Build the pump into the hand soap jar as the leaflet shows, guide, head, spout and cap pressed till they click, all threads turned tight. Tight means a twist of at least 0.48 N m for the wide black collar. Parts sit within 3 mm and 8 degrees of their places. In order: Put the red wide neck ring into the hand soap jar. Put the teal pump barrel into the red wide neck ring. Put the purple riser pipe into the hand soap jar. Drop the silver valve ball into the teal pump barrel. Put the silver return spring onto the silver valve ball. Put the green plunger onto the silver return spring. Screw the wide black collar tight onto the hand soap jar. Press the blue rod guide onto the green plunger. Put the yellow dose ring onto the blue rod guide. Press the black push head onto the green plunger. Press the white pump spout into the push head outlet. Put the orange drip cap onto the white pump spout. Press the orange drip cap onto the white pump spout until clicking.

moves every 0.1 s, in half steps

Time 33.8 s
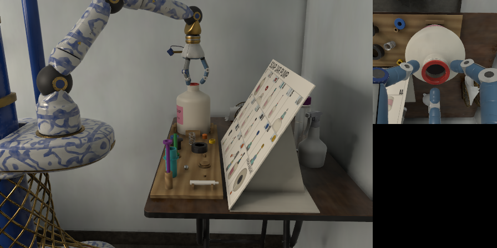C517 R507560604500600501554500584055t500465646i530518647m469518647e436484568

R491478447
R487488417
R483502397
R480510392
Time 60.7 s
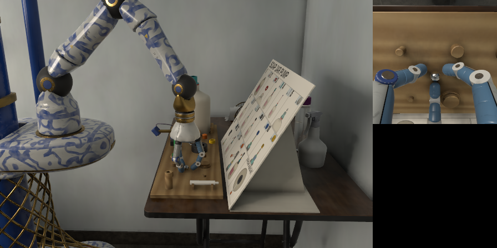C517 R499612506500600500554500584029t500478646i519511646m480512646e451489530

hold
hold
Rt500505500i496498500m504497500
Rt500510500i491495500m509495500
Rt500501500i497498499m503498499
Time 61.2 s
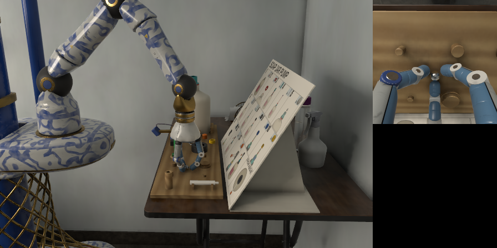C517 R499612506500600500554500584018t500484646i515509647m485509647e451489530

Rt500503498i494496497m507496497
Rt500504498i494497497m506496497
Rt500505499
Ri496498499m504498499
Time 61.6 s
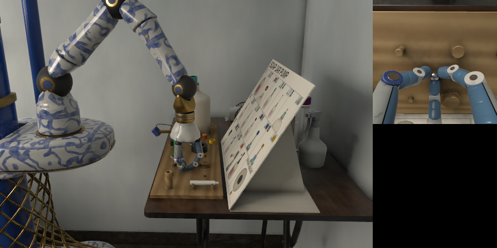C517 R499612506500600500554500584013t500485646i512507645m488507645e451489530

hold
hold
hold
R500492500
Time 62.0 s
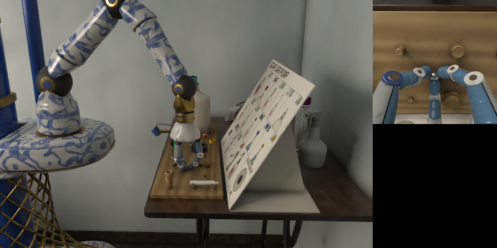C517 R499612506500600500554500584013t500485646i512507645m488507645e451489530

R500482500
R500468508
R501456522
R505444542
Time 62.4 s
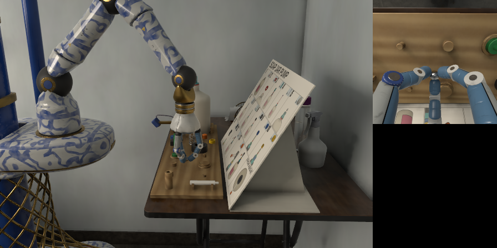C517 R499604509500600500554500584013t500485646i512507645m488507646e447485532

R507434562
R508428576
R507428582
R507430582
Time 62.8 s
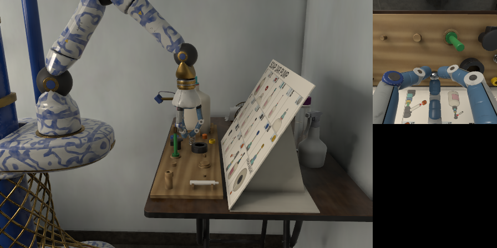C517 R501588526501600500554500584013t500485646i512507645m488507646e438478540

R507432584
R508436588
R508440590
R508442590
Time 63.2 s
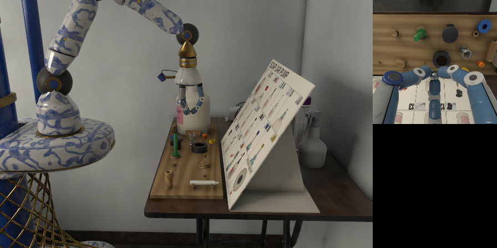C517 R502574545500600499554500584013t500485646i512507645m488507646e431475545

R509444592
R509448594e492500530
R508452596502500502500e497504533
R508454596
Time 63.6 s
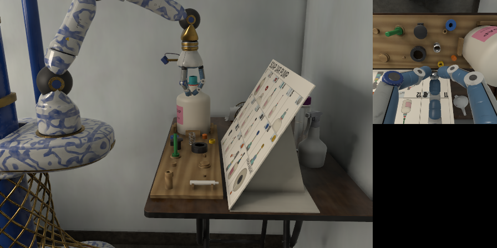C517 R504563566500600500554500584013t500485646i512507645m488507646e428474552

R510456598
R508460600
R509466602
R509472602
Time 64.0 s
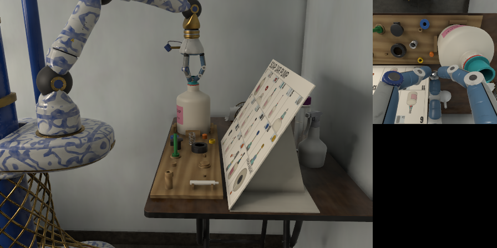C517 R506554588500600500554500584013t500485646i512507645m488507646e431477559

R508480600
R507490584
R505500556
R502504530
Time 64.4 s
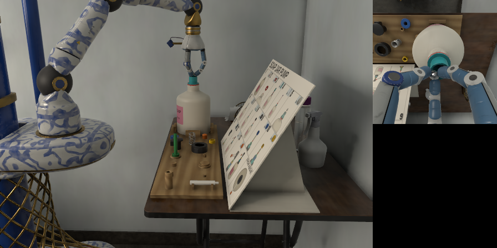C517 R508553604500600500554500584013t500485646i512507645m488507646e435483567

R500504512
hold
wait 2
Rt500501499i498499499m502499499
Rt500501500i499500500m501500500
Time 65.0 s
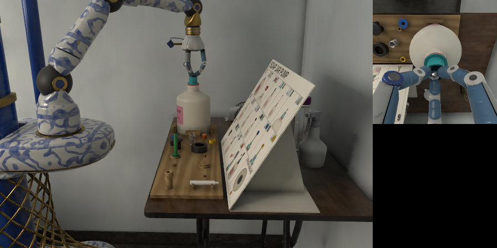C517 R508553605500600500554500584013t500485646i512507645m488507646e436484567

R500498500t500499500i501501500m499501500
Rt500498500i502501500m498501500
Rt500497500i502501500m498501500
Rt500496500i503502500m496502500
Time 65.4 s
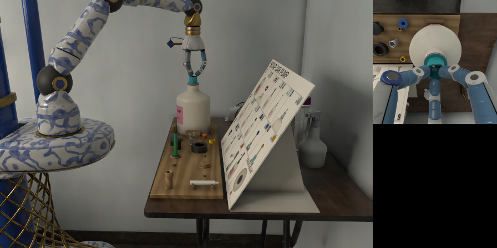C517 R508553605500600500554500584017t500483646i514508646m486508646e436483567

Rt500491500i509505500m491505500
Rt500492501i509505501m491505501
Rt500494501
hold
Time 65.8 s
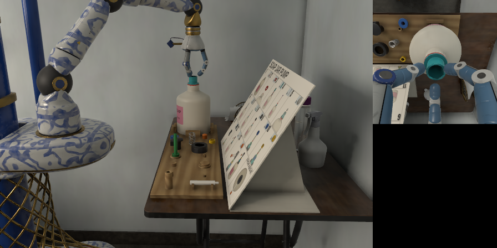C517 R508553605500600500554500584036t500474647i522513646m478513646e436483567

hold
hold
hold
hold
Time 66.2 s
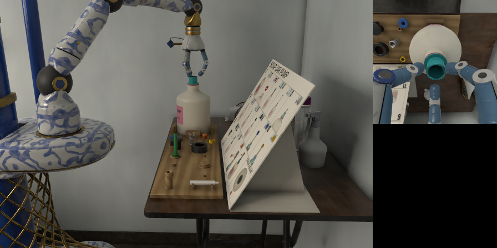C517 R508553605500600500554500584038t500473647i523513647m477514647e436483567

R500492498
R500484498
R500476490
R499474476
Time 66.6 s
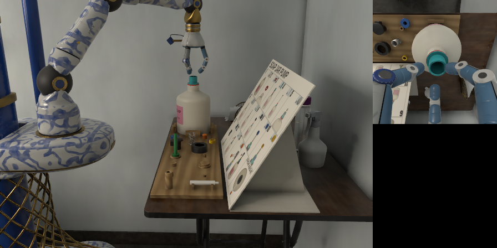C517 R508549603500600500554500584038t500473647i523513647m477514647e435483567

R496480452
R494496424
R494516411
R494540413
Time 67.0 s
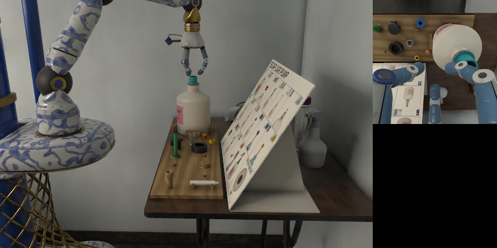C517 R507549589500600501554499584038t500473647i523513647m477514647e431478559

R494560424
R494572434
R495580444
R497584454e513508501
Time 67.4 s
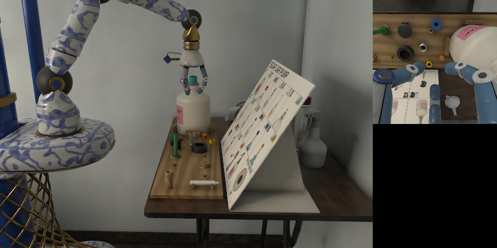C517 R505567573500600501554500584038t500473647i523513647m477514647e431476555

R498588460
R497592466
R496592472
R498590480
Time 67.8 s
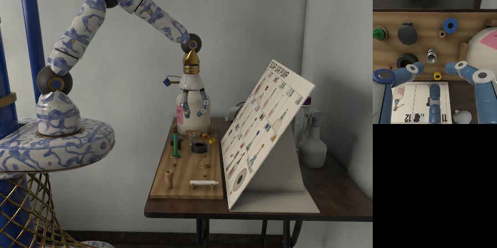C517 R505588567499600500554500584038t500473647i523513647m477514647e437480556

R499574486
R498550492
R498526498
R498510500
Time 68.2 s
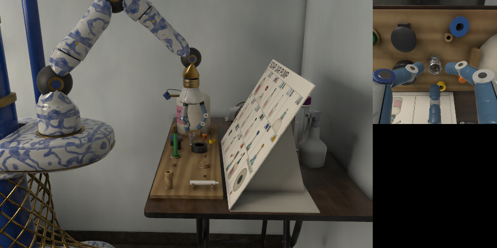C517 R505597565500600500554500584038t500473647i523513647m477514647e442484556

hold
hold
hold
R504510499
R506522499
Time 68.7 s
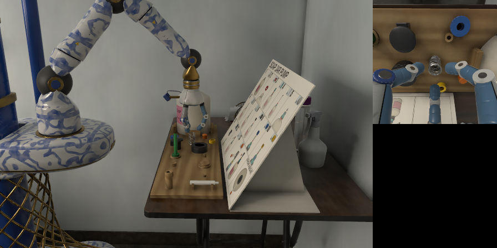C517 R505599565500600500554500584038t500473647i523513647m477514647e443484557

R504528499
R502526500
R500520500
R500512500
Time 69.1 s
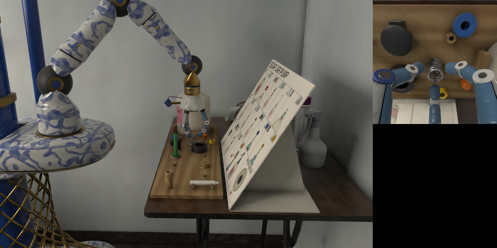C517 R506604565500600500554500584038t500473647i523513647m477514647e446487557

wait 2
R500500500
hold
Rt500504500i498499500m503498500
Rt500509500i493496500m507496500
Rt500506500i491495500m509495500
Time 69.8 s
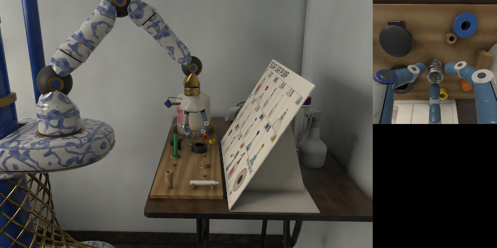C517 R506604565500600500554500584035t500475647i522513647m478513647e446487557

Rt500506500i496497500m505497500
Rt500502500i498499500
Rt500505498i496498498m504498498
Ri494497497m506497497
